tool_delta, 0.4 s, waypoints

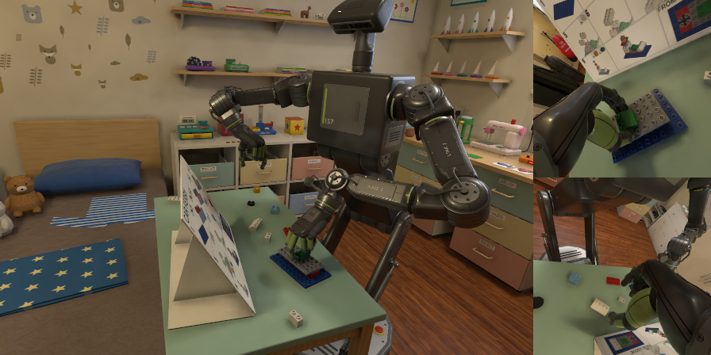R -33 338 1025, 0 100 0, 97 0 -25, 34, tips 15 13 125, 15 81 126, 6 44 75, -10 40 66, -21 39 60. L 118 503 756, 0 100 -1, 82 1 57, 34, tips 15 -21 124, 23 -70 125, 7 -70 125, -10 -43 56, -22 -41 51. Base. Camera 553, 1 35 94, 100 -4 0

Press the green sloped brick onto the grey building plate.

R500500500500500500499t500500500i500500500m500500500r500500499l501500499 L500500499500500500510t500502500i500493500m499493500r500502506l500502505 B500500500
